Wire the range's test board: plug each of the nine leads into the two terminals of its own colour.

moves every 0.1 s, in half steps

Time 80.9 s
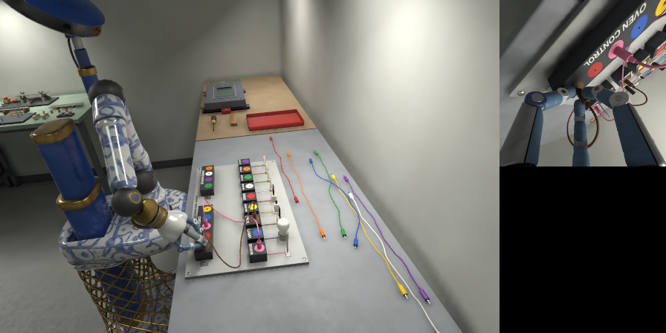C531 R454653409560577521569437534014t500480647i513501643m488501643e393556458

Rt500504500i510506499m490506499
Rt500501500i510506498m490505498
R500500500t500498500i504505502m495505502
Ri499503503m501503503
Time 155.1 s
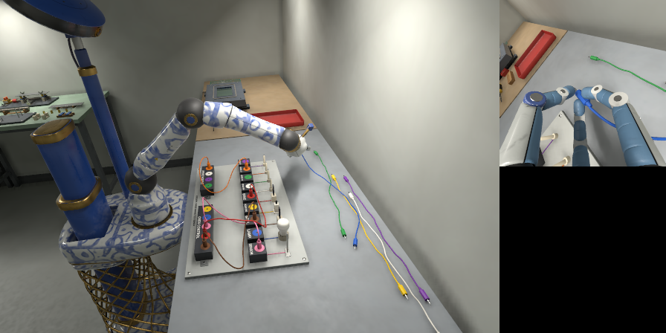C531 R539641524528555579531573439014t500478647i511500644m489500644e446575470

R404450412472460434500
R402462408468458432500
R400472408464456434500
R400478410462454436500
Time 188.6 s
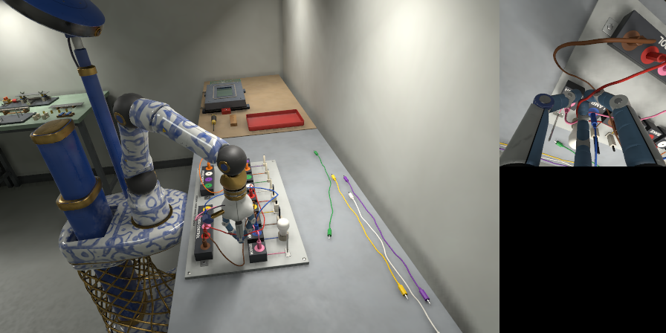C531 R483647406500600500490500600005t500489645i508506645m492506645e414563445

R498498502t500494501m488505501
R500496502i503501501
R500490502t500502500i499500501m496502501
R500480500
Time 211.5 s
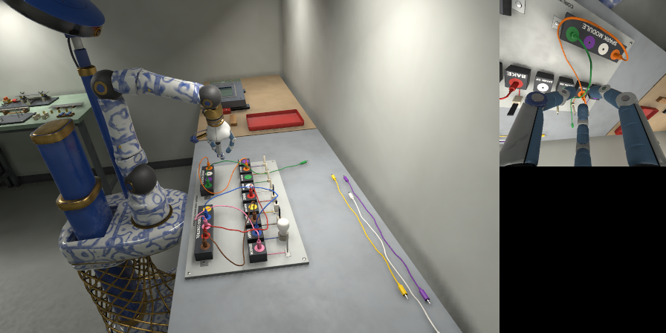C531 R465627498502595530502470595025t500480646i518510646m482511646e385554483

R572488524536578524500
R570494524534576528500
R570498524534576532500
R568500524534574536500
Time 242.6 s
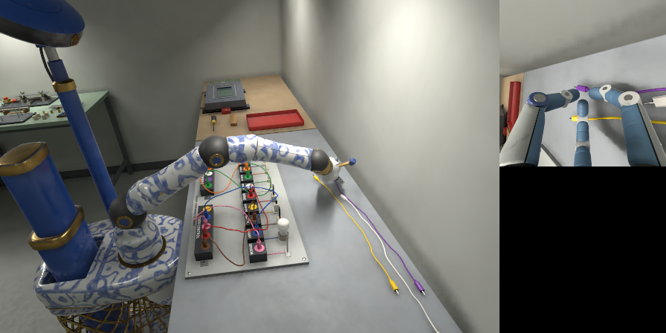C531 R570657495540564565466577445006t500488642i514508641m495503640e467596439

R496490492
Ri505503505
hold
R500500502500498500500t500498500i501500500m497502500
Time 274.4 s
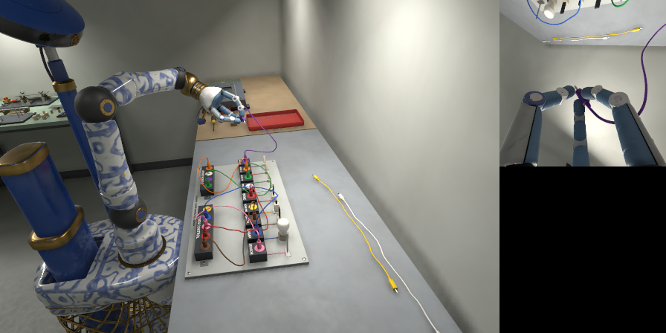C531 R482585485581547466551470581014t500478646i511500644m489500644e396554432

R388448552564520494500
R388458552562522500500
R394482550558522504500
R404510546552522506500
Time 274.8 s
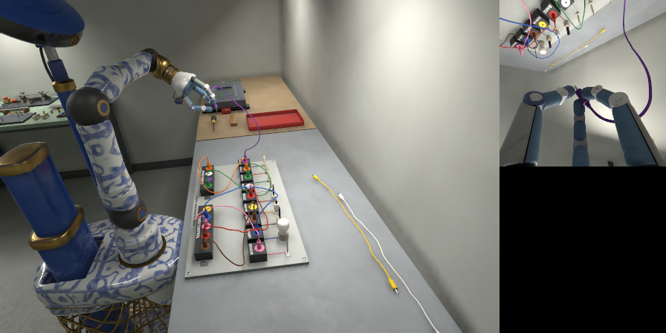C531 R459577495578558478560439552014t500478646i511500644m489500644e393554430

R420552538548522510500
R442588528544524514500
R466614516542528516500
R482626508540530518500
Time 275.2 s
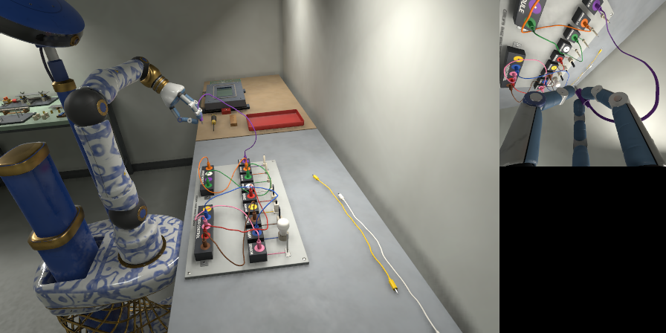C531 R447590501572568485569432524014t500478646i511500644m489500644e392554429

R494630502536528520500
R498630500530526520500
R498630500520518516500
R498628498512510510500
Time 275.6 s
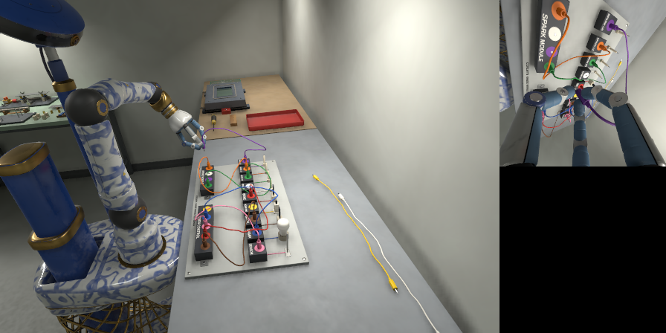C531 R445622502559580489579440492014t500478646i511500644m489500644e393554430

R496618498506504506500
R498602498
R500578500502500502500
R498556500
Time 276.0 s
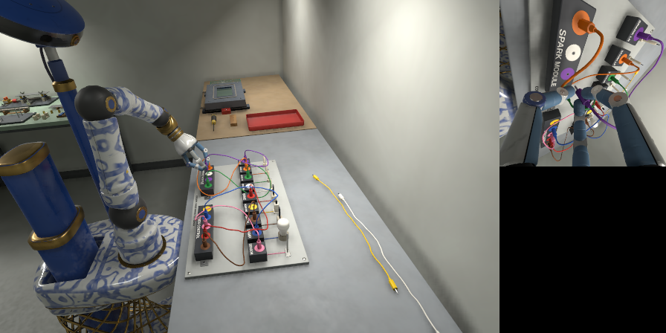C531 R445642502557581490580442488014t500478646i511500644m489500644e395554437

R498528500
R500510500
hold
hold
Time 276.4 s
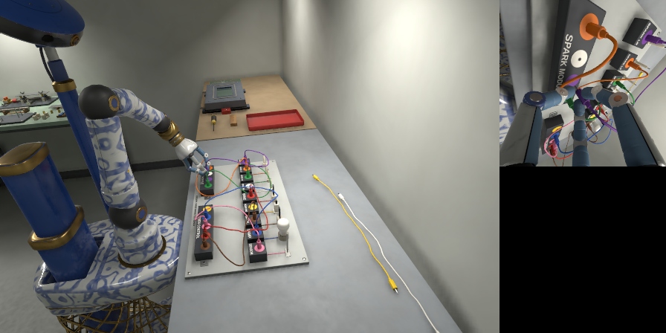C531 R445648502557582490581442488014t500478646i511500644m489500644e396554439

hold
hold
R500498500
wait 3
R500504502500500498500
R500510502
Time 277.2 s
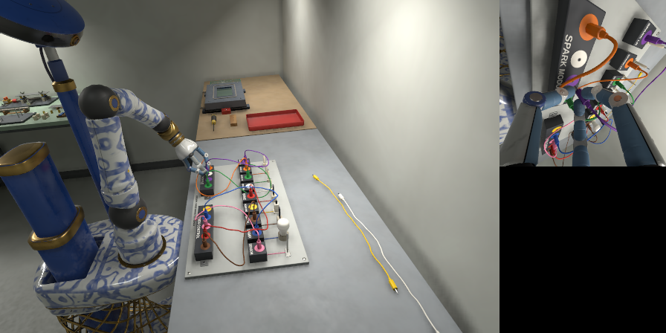C531 R445648502558581490580442488014t500478646i511500644m489500644e396554439

R500512502
R500512500
R500512500
R500512500
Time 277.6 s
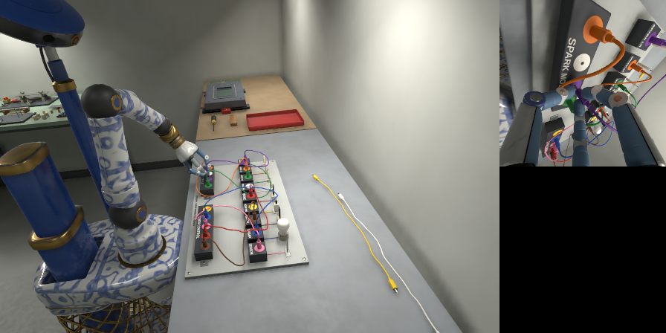C531 R445651502558581490580441488014t500478646i511500644m489500644e397554441

R500510500
R500510500
R500508500
R500510500
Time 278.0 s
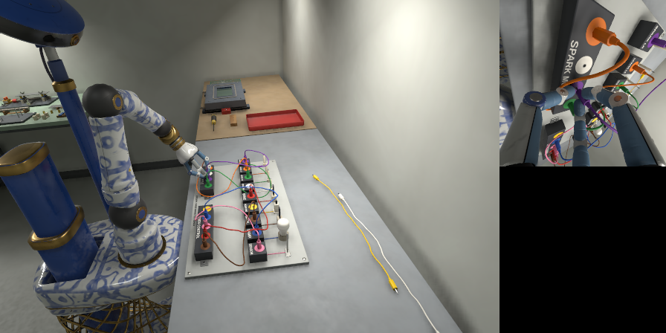C531 R445652502558581490580441488014t500478646i511500644m489500644e397555442

hold
hold
hold
hold
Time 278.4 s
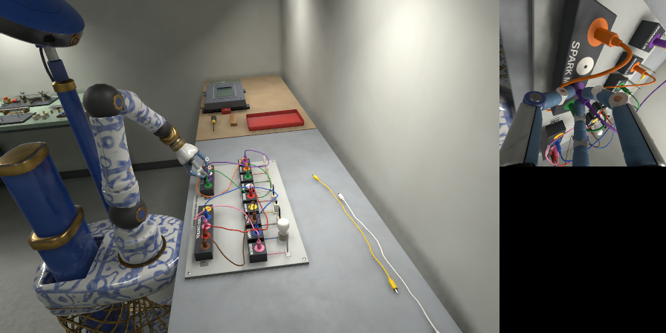C531 R445653502558581490580441488014t500478646i511500644m489500644e397555442

Rt500503501i510506499m490506499
hold
Rt500503500i510506498m490506498
Ri509505500m491505500
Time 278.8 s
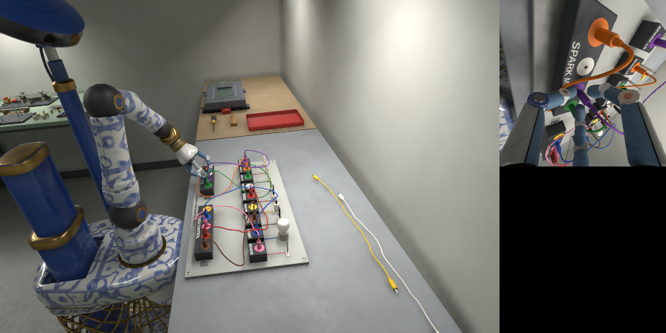C531 R445653502558581490580441488024t500481647i519505642m481505642e398555443

Ri502503502m498503502
Ri497502504m503502504
Ri495501503m505501503
Ri495500502m505501502
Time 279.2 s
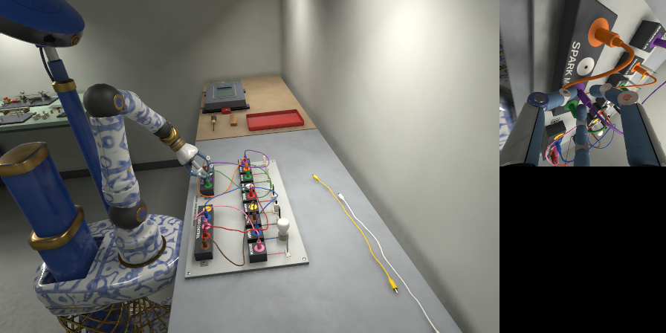C531 R445653502558581490580441488025t500481647i519509646m481509646e398555443

Ri497500501
hold
hold
hold
R502494498502500512500
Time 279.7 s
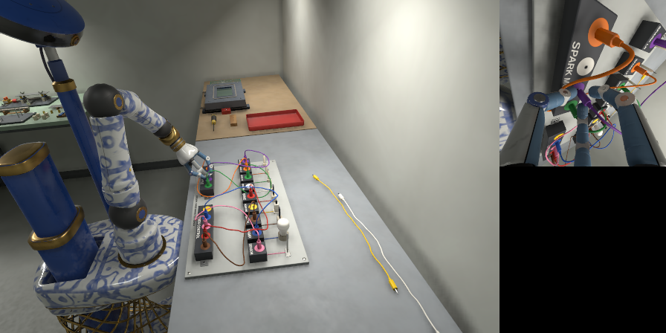C531 R445653502557582490581442488022t500481647i517509647m483509646e398555443

R504488498504500528500
R508482498506500544500
R510478498508500554500
R512478498510502554500
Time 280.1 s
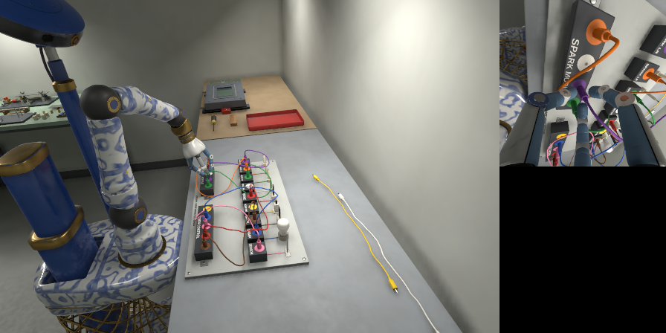C531 R445650502533594493593467486022t500481647i517509647m483509646e398554438

R512480498510502550500
R510486500508500542500
R506490500508498532500
R502496500504500516500
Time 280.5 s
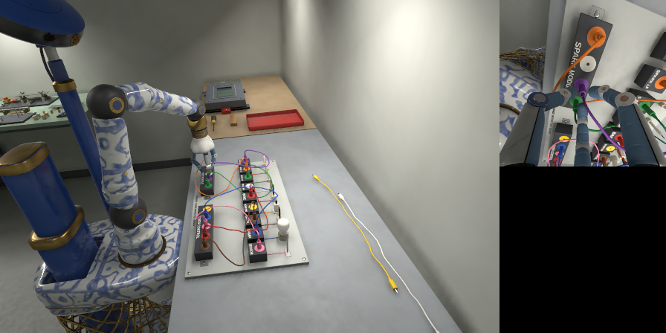C531 R446647502501600500599499485022t500481647i517509647m483509646e401555439

R500498500
hold
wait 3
R500500498
R500502498
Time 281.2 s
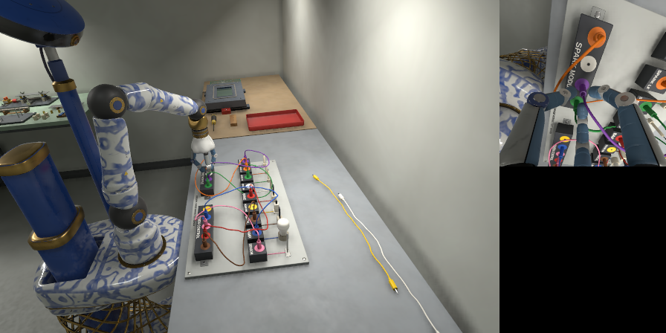C531 R446647502501600500599499485022t500481647i517509647m483509646e401555440

hold
hold
hold
Rt500505500i495498500m504498500
R498502500
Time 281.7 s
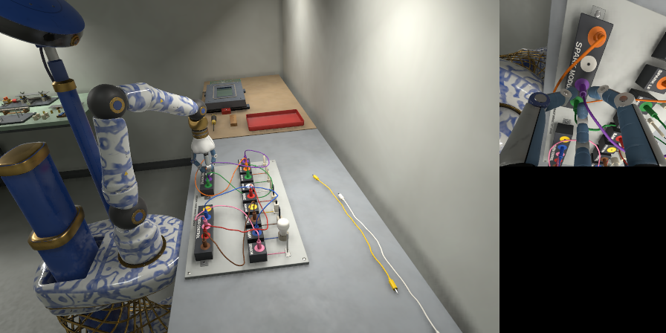C531 R446647502501600500599499485018t500484647i515508647m485508646e401555440

Rt500505500i495498500m504498500
Rt500505500i495497500m504498500
R500502500t500505500i495497500m504498500
R500504500t500505500i495497500m504498500
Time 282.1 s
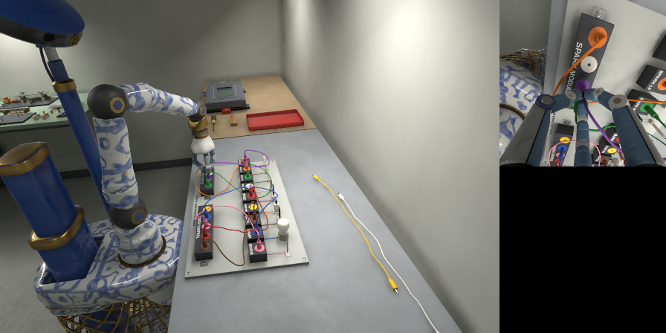C531 R446648502501600500599499485006t500490647i509505647m489506647e401555440

R500510498t500505500i495497500m504498500
R500516498t500505500i499500500m501500500
R500524500t500509495i488493492m512493493
R500528500t500506496i491494494m509494495
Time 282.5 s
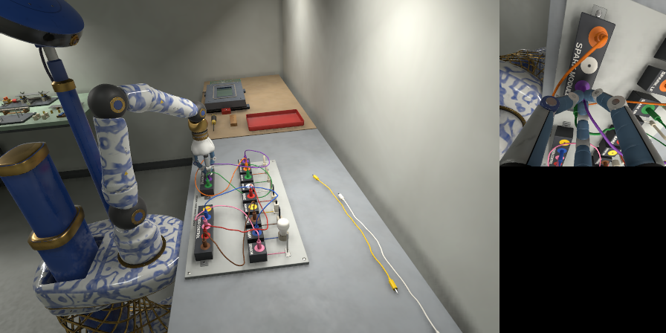C531 R446649502501600501599499485002t500494646i507505646m490506647e402555440

R500526498498500502500t500505497i491493495
R502522498m509495496
hold
hold
R500508498t500505498i493496497m507497497
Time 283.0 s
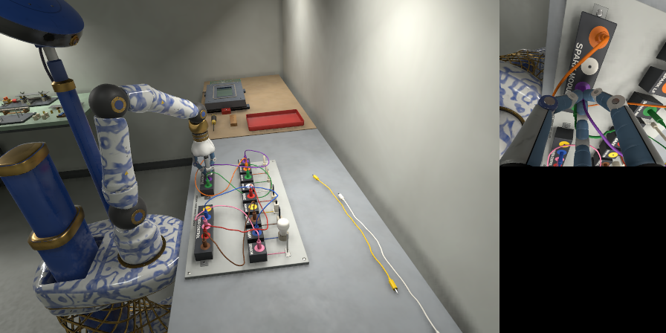C531 R446650502501600500599499485002t500492646i508504646m491505646e402555441

R500500498t500497499i500500499m500501499
R502498498t500489500i508505500m493505500
R502494498t500487500i511507500m491506500
R504476498t500489501i511507501m491505501
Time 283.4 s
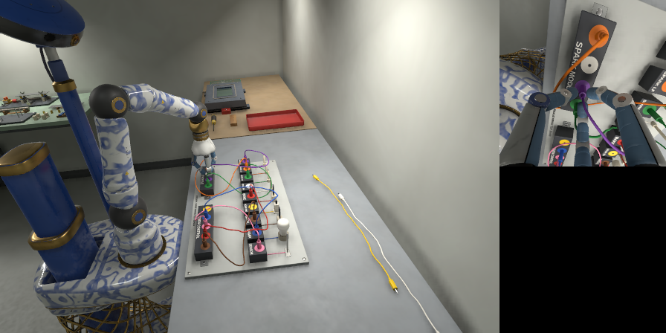C531 R446649502500600500599500485021t500481646i515509646m484509646e402555441

R508454500502502500500t500495500i506504500m495503500
R530428496506510504500i502501500m498501500
R558410492512518510500
R590418488518528514500
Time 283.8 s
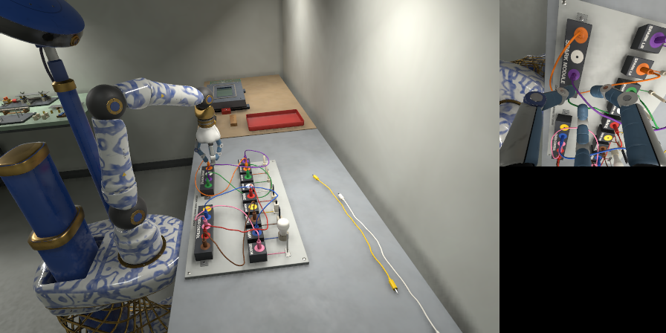C531 R454634501496600506597505476028t500478646i519511646m481511646e402554438

R614434484522536518500
R630454480524542520500
R638472478528544520500e576522542
R642486480530548522500e590530540
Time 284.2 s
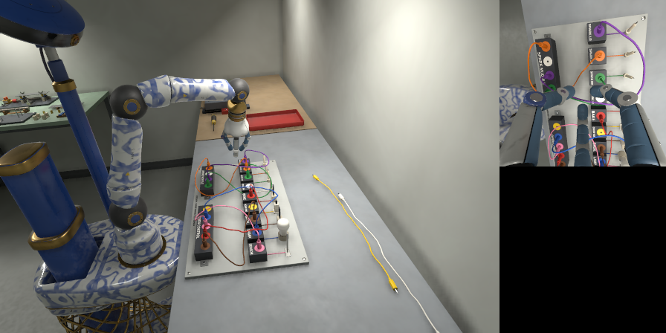C531 R477625498487596524586523455028t500478646i519511647m481511646e414557444

R642496480532550522500e600538530
R642504478532552522500
R642510478532552522500
R642518480534552524500
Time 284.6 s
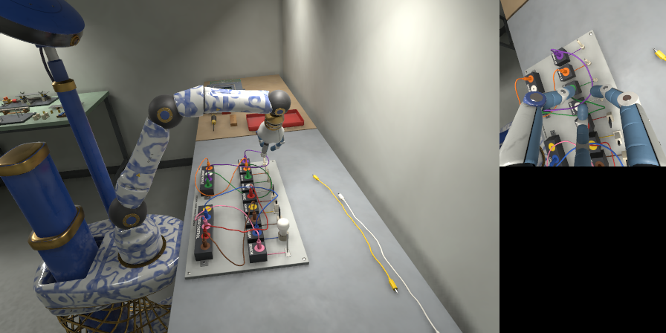C531 R510625494485584552556551435028t500478646i519511647m481511646e436567449

R640526482534552524500
R638536486532552522500
R634546490532550520500
R624566496530548520500
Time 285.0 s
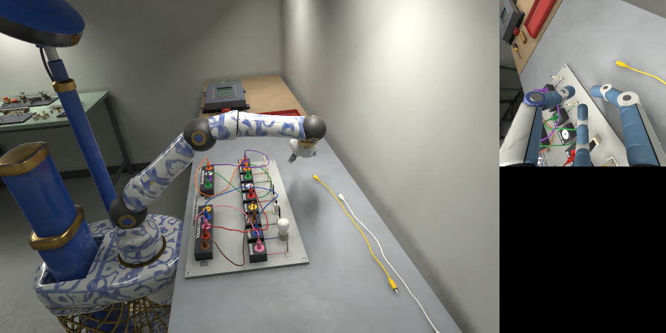C531 R538632492493569573522572434028t500478646i519511647m481511646e458584444

R612582502528544518500
R586594510524538516500
R562600516520532512500
R534588516514522508500
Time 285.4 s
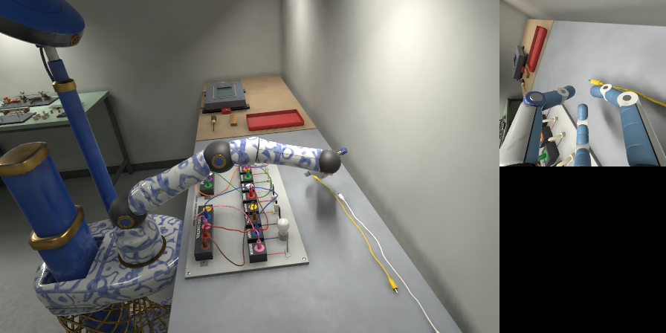C531 R554651495505557582499582443028t500478646i519511647m481511646e470601441

R516568514508514504500
R506536508
R500514504
R500502500500502500500
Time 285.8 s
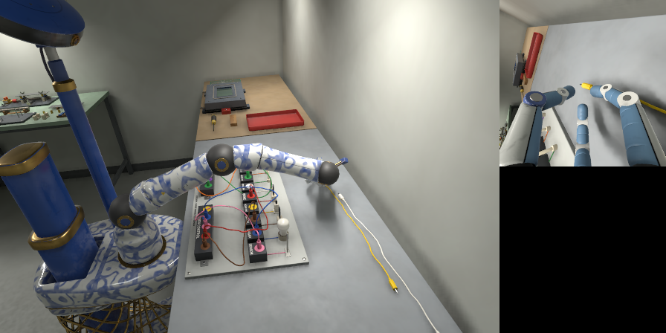C531 R555657497508555583496584446028t500478646i519511647m481511646e471604441

R500500500
R500500504
R502500520
R504502536500498500500
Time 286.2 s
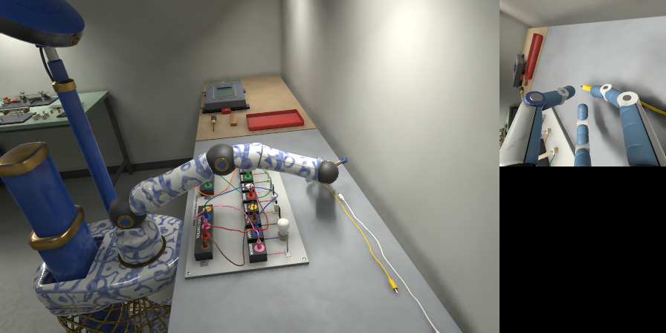C531 R556657499508555583495584446028t500478646i519511647m481511646e471604442

R504508544
R504514542500498500500
R502522528
R502530516
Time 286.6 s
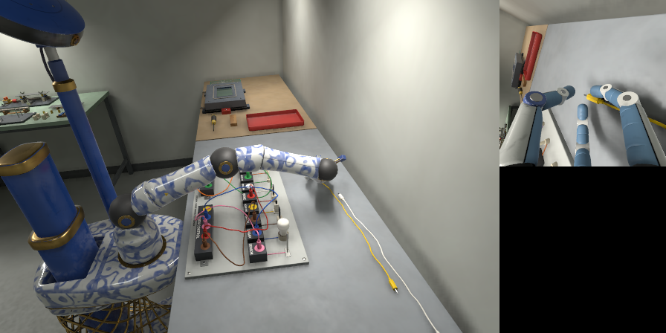C531 R556660506506555583496584445028t500478646i519511647m481511646e473609445

R500532506
R500528502
R500520500
R500516498
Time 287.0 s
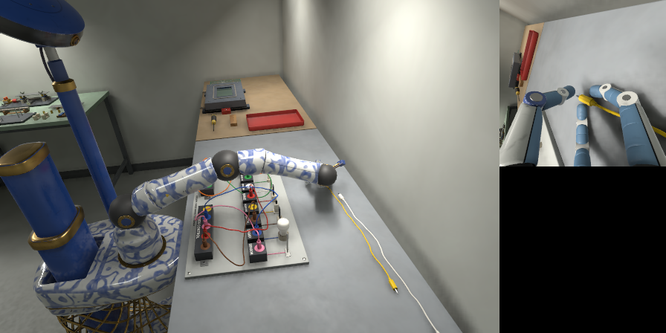C531 R556666507507554584496584446027t500478646i519509646m481509646e473612446

hold
Ri500503501m500504501
R500506502i500505501
Ri500506501m500506501
Rt500499500i490498501m511497501
Ri481493493m519493493
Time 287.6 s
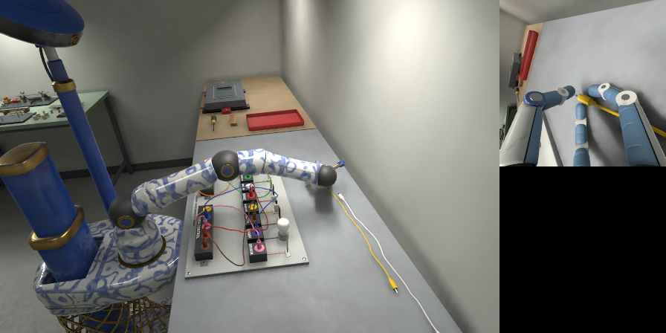C531 R556666507507554584496584446026t500478646i519507646m481507646e473612445

Ri484494493m516494493
Ri490500496m510499496
Ri490502497
hold
